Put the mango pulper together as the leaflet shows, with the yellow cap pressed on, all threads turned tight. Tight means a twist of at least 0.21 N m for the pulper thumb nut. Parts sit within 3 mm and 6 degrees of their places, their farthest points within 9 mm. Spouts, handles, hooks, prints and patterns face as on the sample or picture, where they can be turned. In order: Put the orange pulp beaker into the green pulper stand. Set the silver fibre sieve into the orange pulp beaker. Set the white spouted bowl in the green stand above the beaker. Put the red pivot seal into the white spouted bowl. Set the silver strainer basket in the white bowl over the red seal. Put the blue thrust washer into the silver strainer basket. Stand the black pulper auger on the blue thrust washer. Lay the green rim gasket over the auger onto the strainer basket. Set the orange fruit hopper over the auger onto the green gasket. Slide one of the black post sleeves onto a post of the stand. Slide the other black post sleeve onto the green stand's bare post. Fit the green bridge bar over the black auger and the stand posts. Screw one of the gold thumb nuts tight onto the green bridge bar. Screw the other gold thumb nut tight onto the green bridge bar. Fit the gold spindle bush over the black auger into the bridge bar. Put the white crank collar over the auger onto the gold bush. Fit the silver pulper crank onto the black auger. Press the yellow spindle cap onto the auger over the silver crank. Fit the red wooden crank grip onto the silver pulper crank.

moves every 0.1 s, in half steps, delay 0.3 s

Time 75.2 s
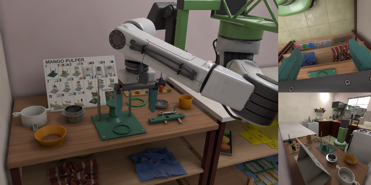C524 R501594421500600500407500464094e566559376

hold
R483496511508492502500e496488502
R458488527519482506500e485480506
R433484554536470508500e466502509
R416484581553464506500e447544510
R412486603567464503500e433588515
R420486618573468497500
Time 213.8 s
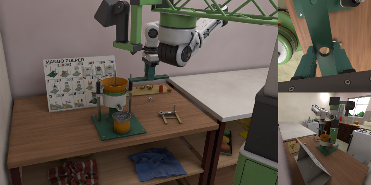C524 R515615558500600500463500593036e596539574

R397460503501502502500e387508551
R395468506
R397480507
R418512508
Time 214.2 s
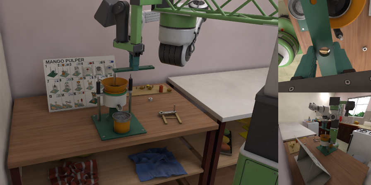C524 R495604558500600500463500593036e574536587

R445546507
R474558502
R494550501
R500528500
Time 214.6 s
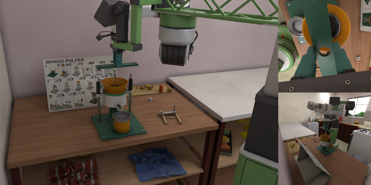C524 R476603559500600500464500593036e552536593

hold
hold
hold
R503502501498500501500
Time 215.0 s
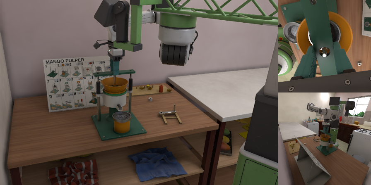C524 R474612559499600500464499593036e547542595

R503506501
R502512499
R499516498
R500526500
R502532499
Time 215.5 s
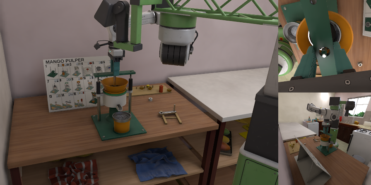C524 R474613559499600500464500593036e548543596

R502528499
R500518500
hold
hold
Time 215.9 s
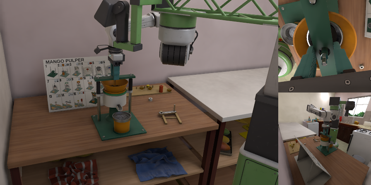C524 R474619559499600500464500593036e547546596

hold
R500500500500500500510
hold
hold
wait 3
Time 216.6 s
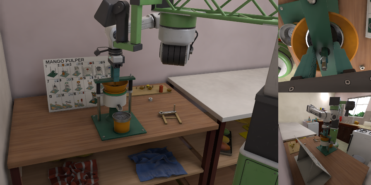C524 R474621559499600500464500593036e547547597

R500496500
R500476500
R502450499
R507424505
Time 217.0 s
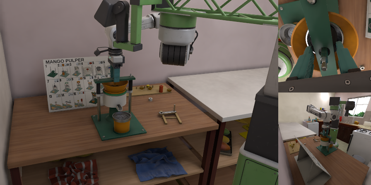C524 R474621559499600500464500593046e547547597

R518416517500498500500
R540448542502496499500
R558494566501492497500
R560528586502492495500
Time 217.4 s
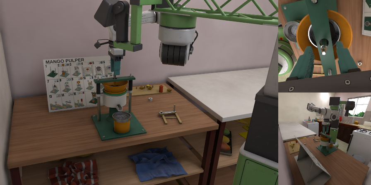C524 R475609560499600500464500593046e549542595

R548542594502492495500
R536546597502490495500
R529548598503490496500
R528550599503492496500
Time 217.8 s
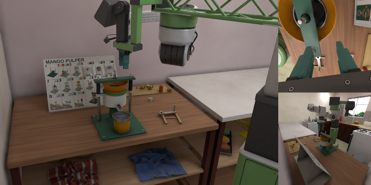C524 R486608575501600501459500591046e564542592

R528550599503492496497
R528548599503490496500
R527548597504490495500
R527550597504492495500
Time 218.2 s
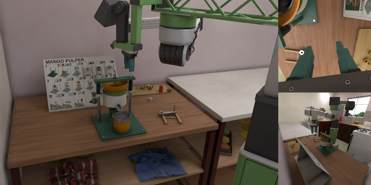C524 R492619595504600502453500588046e571549592

R525550598503492496500
R526548600504490498500
R526548600505490497500
R526548600504492495500
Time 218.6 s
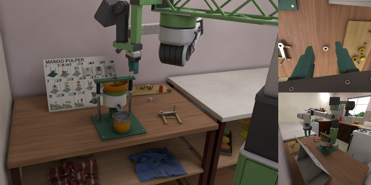C524 R499631618507600504447501585043e572558593

R525548598503492496500
R525548598504490498500
R526548600505490497500
R523550599505492497500
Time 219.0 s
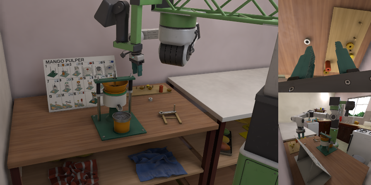C524 R504640637509599506442501582043e569563594

R522552592505492497500
R518564576504492498500
R513572554
R505566531502498499500
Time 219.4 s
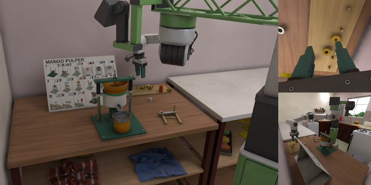C524 R509650657511599508437501578043e562570596

R500550513
R497528504
hold
hold
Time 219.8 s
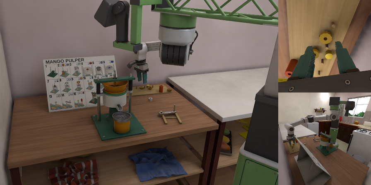C524 R512664667512599509435501576043e552581597

hold
hold
R497514499
R496530497
R496536497
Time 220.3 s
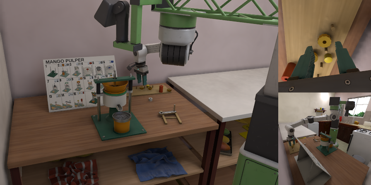C524 R512666667512599510435500576043e550583597

R498530501
R501524502
R499518498
hold
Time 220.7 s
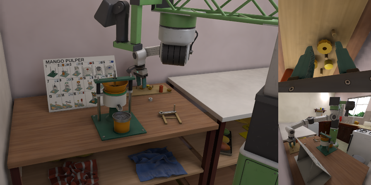C524 R511672667512599510435500576043e548586597

R500500500
R500498500502500499460
R500500500502500499460
R500500500500498500460
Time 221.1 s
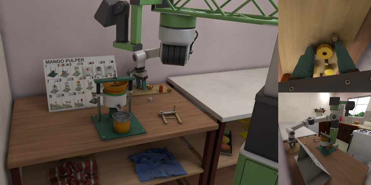C524 R511675667512599510435500576043e547588596

hold
hold
R500498500500500500467
hold
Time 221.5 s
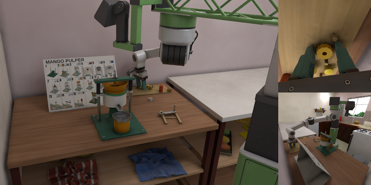C524 R511675667512599510434500575038e547588596

hold
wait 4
R500474500
R499446498
R496416488500494500500
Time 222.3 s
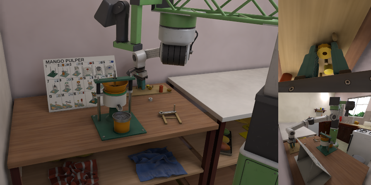C524 R511675667512599510434500575028e547588596

R489404474500484500500
R476406454500470500500
R464420433498456501500
R455436415498444501500
